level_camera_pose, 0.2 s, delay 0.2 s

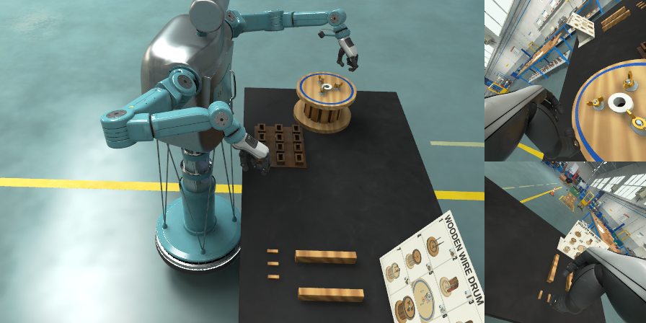R 63 992 995, 0 100 0, 96 0 -28, 26, tips 16 18 124, 15 75 125, 6 43 74. L 481 1094 1727, 3 100 -1, -61 3 79, 16, tips 17 -25 106, 17 -69 108, 6 -43 74. Base. Camera 2157, 2 69 72, 100 -2 0
R516748499500600500596500472026t500500500i500500500m500500500 L620774682503600499439503579016t500500500i500500500m500500500 B500500500

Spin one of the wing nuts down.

R515748497501600500596500472025 L620773681504600499439503579016 B500498500
